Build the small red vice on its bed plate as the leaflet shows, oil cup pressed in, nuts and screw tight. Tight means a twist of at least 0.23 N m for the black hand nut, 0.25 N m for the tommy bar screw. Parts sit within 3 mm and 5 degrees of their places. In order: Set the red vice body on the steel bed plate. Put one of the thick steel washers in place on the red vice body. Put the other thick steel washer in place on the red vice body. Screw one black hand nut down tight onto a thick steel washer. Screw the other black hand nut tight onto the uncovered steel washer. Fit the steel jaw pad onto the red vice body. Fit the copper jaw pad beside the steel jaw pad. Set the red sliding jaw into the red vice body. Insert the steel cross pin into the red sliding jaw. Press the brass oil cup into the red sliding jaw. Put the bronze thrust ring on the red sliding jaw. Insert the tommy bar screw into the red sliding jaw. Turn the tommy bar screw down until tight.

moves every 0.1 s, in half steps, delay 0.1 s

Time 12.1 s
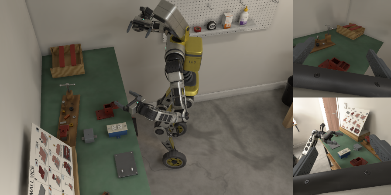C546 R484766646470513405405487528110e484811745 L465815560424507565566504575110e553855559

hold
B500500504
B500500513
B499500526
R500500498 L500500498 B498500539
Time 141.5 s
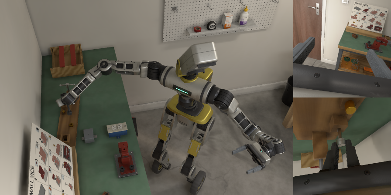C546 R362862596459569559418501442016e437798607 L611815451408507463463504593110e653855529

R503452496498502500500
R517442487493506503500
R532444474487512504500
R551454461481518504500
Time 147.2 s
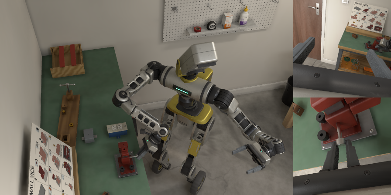C546 R487866491436569466478526594016e465799542 L611815451408507462463504593110e653855529

R471498494
R463500492
R465500493
R475498495
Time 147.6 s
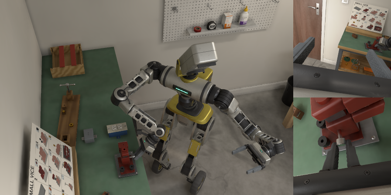C546 R481866490436569466478526594016e461798545 L611815451408507463463504593110e653855529

R482498496
R490500500
hold
hold
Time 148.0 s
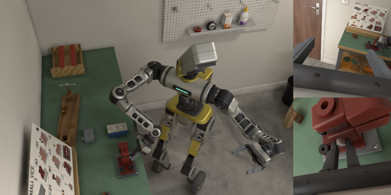C546 R478866489436569466478526594016e460798546 L611815451408507462463504593110e653855529

R498500502500500500514
hold
R500500500
hold
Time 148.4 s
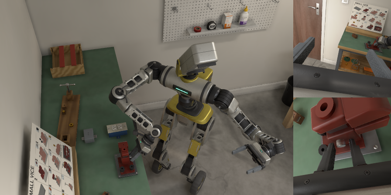C546 R478866489436569466478526594030e460798546 L611815451408507463463504593110e653855529

R510490502
R522472504
R519446506
R505420507e496452509
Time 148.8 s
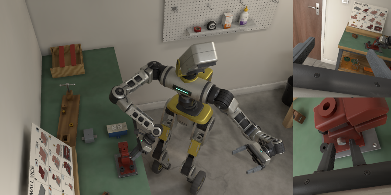C546 R480863490436569466478526594030e461796546 L611815451408507463463504593110e653855529

R485404515502502502500e485436525
R469402524
R452412535504502501500
R437428549504502501500
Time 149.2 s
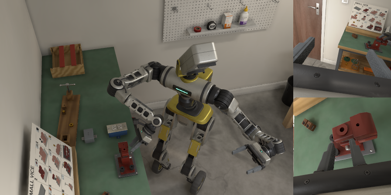C546 R476841494435569467478525594030e455782555 L611816451408507463463504593110e653855529

R427446557504504503500
R420462561505504503500
R416476565505504503500e461488592
R413488568505504503500
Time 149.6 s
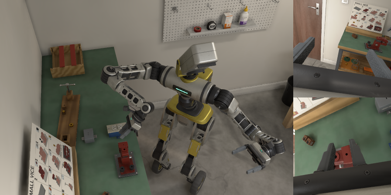C546 R460830506434569471480522596030e445778574 L611815451408507463463504593110e653855529

R413496568505504503500
R413504568505504503500
R415512567505502503500
R415516569505502503500e493526596
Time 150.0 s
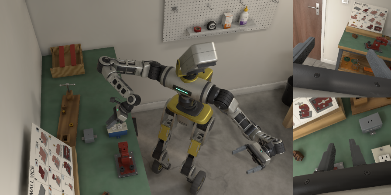C546 R443830519432568475482518597030e439781592 L611815451408507463463504593110e653855529

R415520569505504503500
R415522567505504503500
R415526567505504503500
R416528565505504505500
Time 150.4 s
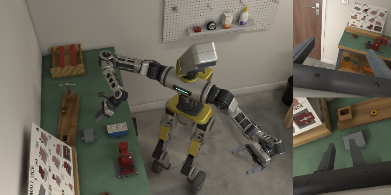C546 R424834534430568479484514598030e438788613 L611815451408507463463504593110e653855529

R418532565505504505500
R418534565505502503500
R418536565505502503500
R420536563504504503500
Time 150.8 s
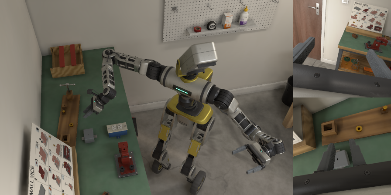C546 R406841548428567483486509599030e442796629 L611815451408507463463504593110e653855529

R420538563504504503500
R420540563505502503500
R420542563505502503500
R422544562504504503500
